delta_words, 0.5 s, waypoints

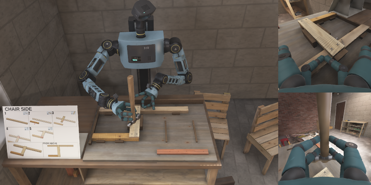R -86 880 939, 78 0 -63, -63 0 -78, 16, tips 18 -16 130, 19 16 131, -19 17 131, -19 -17 130. L -34 1010 1162, -59 47 -66, -74 0 67, 112, tips 19 91 116, 19 -91 117, -19 -7 129, -19 6 129. Base. Camera 1083, -4 61 79, 100 6 0

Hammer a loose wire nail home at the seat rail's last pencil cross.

R up 1 close 15t500523489i501462475m501462475r501537476 L left 1 tipaway 0t500500500i500501500m500509498r500498499 B500500500
